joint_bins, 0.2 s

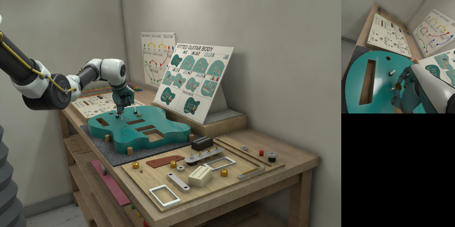R joints 39 1 59 8 -61 -12, 647 -222 917, 0 0 -100, 99 17 0, 7, tips 18 31 106, 18 62 108, 7 44 65, -10 42 58, -22 41 52. Torso joints 457. Base. Camera -462 -683 1272, 93 22 -30, 21 -98 -7

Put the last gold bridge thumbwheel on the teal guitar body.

128 128 125 128 131 128 9 128 128 128 128 128 128 128 128 128 128 128 128 128 128 128 128 128 128 128
